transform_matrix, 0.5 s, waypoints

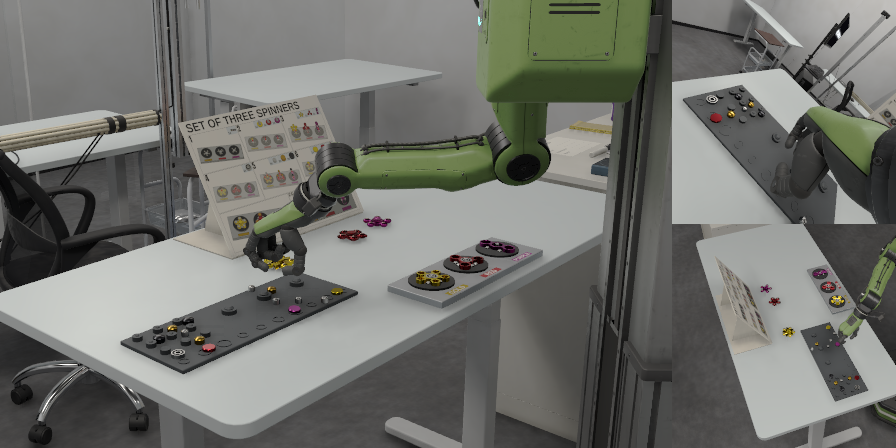R 411 -330 98, 1 -4 -100, 91 -42 3, 14, tips 17 26 106, 17 67 108, 6 44 74, -10 40 66. Camera 283 1114 668, 2 -95 -32, -100 -2 0
matrix: 0.419 0.908 0.009 0.411 0.907 -0.419 -0.042 -0.330 -0.034 0.026 -0.999 0.098; gripper: 0.014; thumb: 0.017 0.026 0.106; index: 0.017 0.067 0.108; middle: 0.006 0.044 0.074; ring: -0.010 0.040 0.066

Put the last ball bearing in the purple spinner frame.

matrix: 0.075 0.997 -0.003 0.526 0.995 -0.075 -0.071 -0.226 -0.071 0.003 -0.997 0.067; thumb: 0.017 0.026 0.107; index: 0.017 0.068 0.108; middle: 0.006 0.043 0.073
